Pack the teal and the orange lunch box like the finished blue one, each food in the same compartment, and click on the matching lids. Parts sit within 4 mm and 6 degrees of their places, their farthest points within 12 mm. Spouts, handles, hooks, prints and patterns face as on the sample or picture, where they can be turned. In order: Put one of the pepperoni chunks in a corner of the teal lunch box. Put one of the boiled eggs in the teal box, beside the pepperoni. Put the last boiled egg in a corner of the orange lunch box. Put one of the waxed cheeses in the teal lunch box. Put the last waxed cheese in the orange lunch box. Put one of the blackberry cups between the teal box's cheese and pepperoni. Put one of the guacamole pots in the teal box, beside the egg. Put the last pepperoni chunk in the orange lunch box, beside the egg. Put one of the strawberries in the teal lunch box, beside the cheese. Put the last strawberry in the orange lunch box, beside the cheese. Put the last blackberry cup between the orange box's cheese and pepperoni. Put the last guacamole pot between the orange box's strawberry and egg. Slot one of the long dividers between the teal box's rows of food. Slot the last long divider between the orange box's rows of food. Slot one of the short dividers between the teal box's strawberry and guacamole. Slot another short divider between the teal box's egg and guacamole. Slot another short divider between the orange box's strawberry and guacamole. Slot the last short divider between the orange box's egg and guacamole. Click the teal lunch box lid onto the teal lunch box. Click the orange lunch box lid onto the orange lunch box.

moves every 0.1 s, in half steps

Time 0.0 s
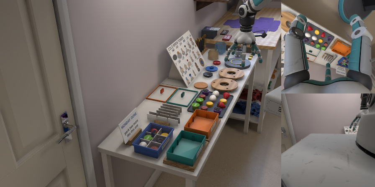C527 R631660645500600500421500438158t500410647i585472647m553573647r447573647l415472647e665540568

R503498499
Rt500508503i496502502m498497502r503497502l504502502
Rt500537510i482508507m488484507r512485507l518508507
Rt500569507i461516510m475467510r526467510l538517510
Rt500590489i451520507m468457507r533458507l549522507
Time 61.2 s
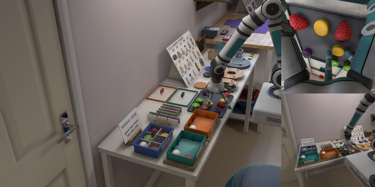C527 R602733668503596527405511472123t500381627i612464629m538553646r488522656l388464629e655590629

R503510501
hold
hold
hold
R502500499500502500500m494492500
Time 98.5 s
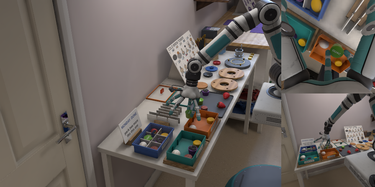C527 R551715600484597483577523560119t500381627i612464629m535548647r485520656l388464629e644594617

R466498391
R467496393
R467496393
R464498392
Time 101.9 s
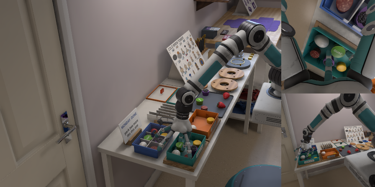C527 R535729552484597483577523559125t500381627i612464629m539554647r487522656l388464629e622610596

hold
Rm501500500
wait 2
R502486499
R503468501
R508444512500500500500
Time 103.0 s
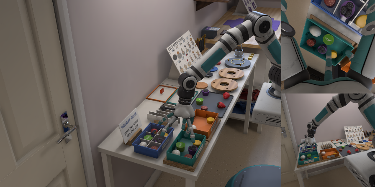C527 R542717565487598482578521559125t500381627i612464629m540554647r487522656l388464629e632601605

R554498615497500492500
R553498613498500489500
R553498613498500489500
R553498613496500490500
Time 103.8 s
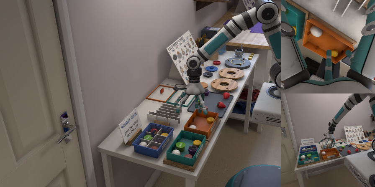C527 R565716616500597476581514557125t500381627i612464629m540554647r488522656l388464629e645593623

R553500613497500492500
R550506608499500491500
R546514594499500491500
R529524560
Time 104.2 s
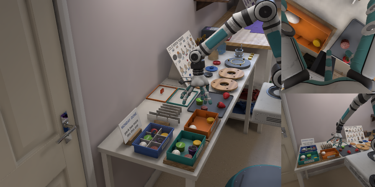C527 R576718639506596473582511557125t500381627i612464629m540554647r488522656l388464629e647593630

R513528527
R504520510
hold
R503500501
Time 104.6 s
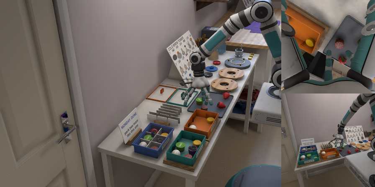C527 R577722642507596473582510557125t500381627i612464629m540554647r488522656l388464629e644594632

hold
hold
hold
R501512502
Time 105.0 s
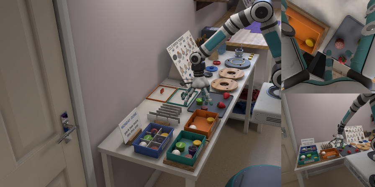C527 R577723642507596473582510557125t500381627i612463629m540554647r488522656l388464629e644594632

R502526503
R502536503
R503538501
R503532501
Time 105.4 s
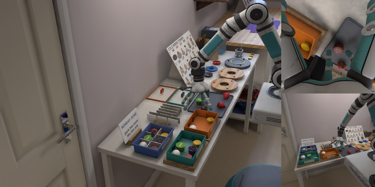C527 R577731642507596473582510557125t500381627i612464629m540554647r488522656l388464629e640597634

R503522501
R503510501
R503502501
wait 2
Rm492490500
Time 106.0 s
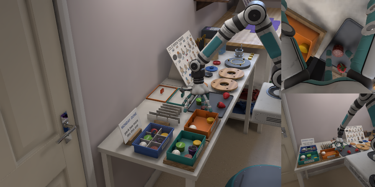C527 R577733643507596473582510557125t500381627i612464629m540554647r488522656l388464629e638598635

hold
Rm493491500
hold
Rm497496499
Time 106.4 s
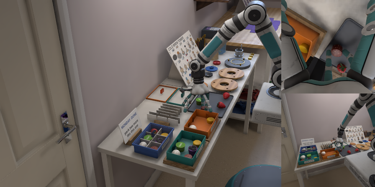C527 R577733643507596473582510557117t500381627i612464629m533545647r487522656l388464629e638598635

Rm495495498
Rm495494498
Rm494495499
hold
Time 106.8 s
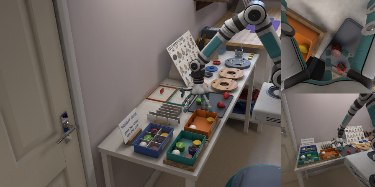C527 R577733643507596473582510557114t500381627i612464629m531541646r485521656l388464629e638598635

Rm496498501
hold
hold
R503480501
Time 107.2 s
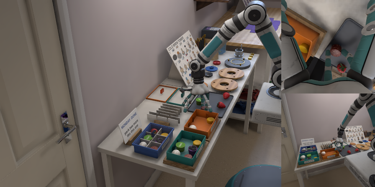C527 R577733643507596473582510557114t500381627i612463629m530541647r485520656l388464629e638598635

R502458499
R500430488499498498500
R496414472499496498500
R489438431500492500500
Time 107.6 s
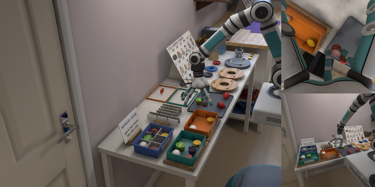C527 R577720639508596473581510558114t500381627i612464629m530541647r485520656l388464629e646594631

R484476394498490501500
R481496377497490499500
R480498375500490500500
R480498375500490500500
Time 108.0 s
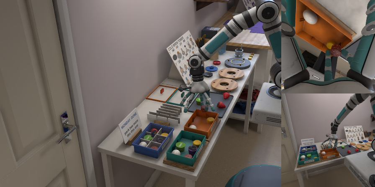C527 R572717614510596474576509564114t500381627i612463629m530541647r485520656l388464629e646593623

R481498377498492501500
R481500381498492501500
R483500392498494501500
R488504422
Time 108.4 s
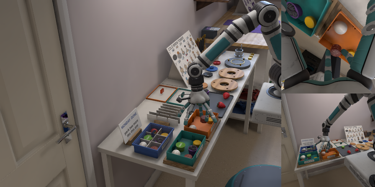C527 R568717588511596475572509569114t500381627i612463629m530541647r485520656l388464629e641595615

R494508457
R498506482
R501504494
hold
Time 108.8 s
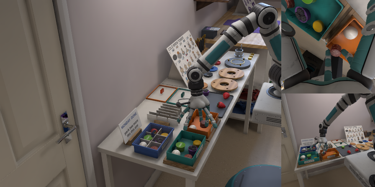C527 R567718582511596475572510569114t500381627i612464629m530541647r485520656l388464629e639596613

R503500501498498501500
hold
hold
hold
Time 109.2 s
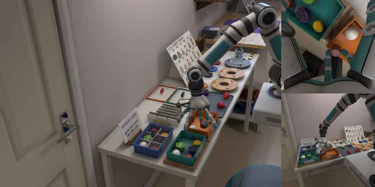C527 R567719581511596474571510569114t500381627i612464629m530541647r485520656l388464629e639596613

R501514502500498500500
R500534500500494500500
R500546500
R503546501
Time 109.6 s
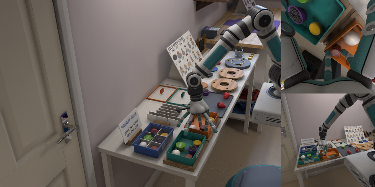C527 R567727581512596475570510571114t500381627i612464629m530541647r485520656l388464629e635598612

R504534500
R503520498
R503508498
hold
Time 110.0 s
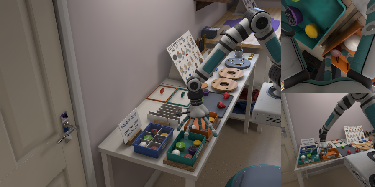C527 R567731581512596475570510571114t500381627i612464629m530541647r485520656l388464629e632600611

hold
R501498502
Rm507509500
Rm508511500
Rm508511500
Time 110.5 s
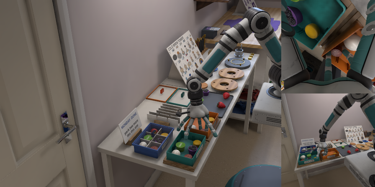C527 R567731581512596475570510571119t500381627i612464629m535548647r487522656l388464629e632600611

hold
Rm500501500
Rm499498500
hold
Rm499499499
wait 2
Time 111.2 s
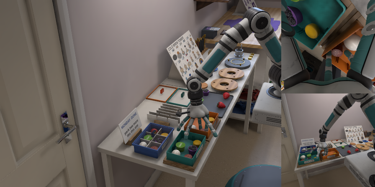C527 R567731581512596475570510571122t500381627i612464629m537551647r487522656l388464629e632600611

R503486501
R503472501
R500448504502502503500
R495434515503506508500
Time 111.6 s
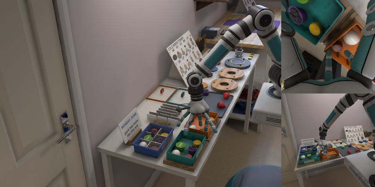C527 R566723582510596475570511570122t500381627i612463629m537551646r487522656l388464629e636598612

R481450541504516521500
R469478563505526530500
R475498554505520523500
R486510530503510512500
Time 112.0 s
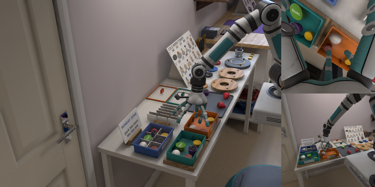C527 R560719592490597478577521560122t500381627i612464629m537551646r488522656l388464629e645593616

R494512513
hold
hold
R503498501
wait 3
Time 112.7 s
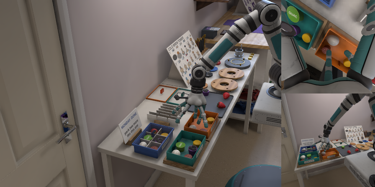C527 R560721593489597479577522560122t500381627i612464629m537551646r488522656l388464629e644594616

R503512501
R503526501
R501534502
R501536502
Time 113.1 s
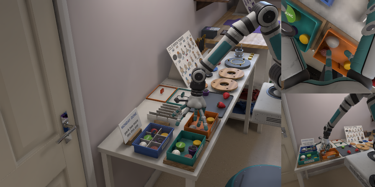C527 R560726593489597479577522560122t500381627i612464629m537551646r488522656l388464629e640595616

R503528501
R503520501
hold
R498502501
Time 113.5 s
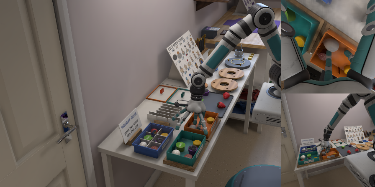C527 R560731593489597479577522560122t500381627i612464629m537551646r488522656l388464629e637597615

hold
R497498499
R497496499
R497496499
